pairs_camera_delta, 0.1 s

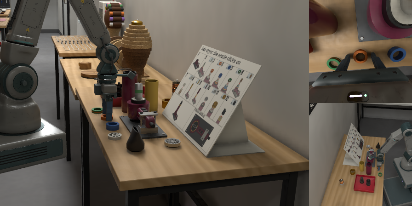R -172 42 1500, -4 96 27, 29 27 -92, 65. Base. Camera 471, 3 -96 -27

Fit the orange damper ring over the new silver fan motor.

position x=+0 y=+0 z=+0 grip=-27 | base forward=+0 left=+0 turn_left=+0.0
